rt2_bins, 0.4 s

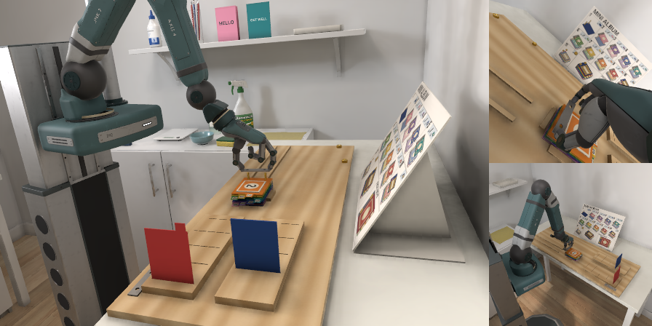R 470 169 80, 0 7 -100, 96 26 2, 42, tips 15 9 118, 15 88 118, 6 45 63. Base. Camera 992 -650 414, -53 79 -31, 84 53 -9

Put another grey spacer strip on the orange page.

0 130 127 125 121 137 132 183 128 128 128 128 128 128 128 128 128 128 128 128
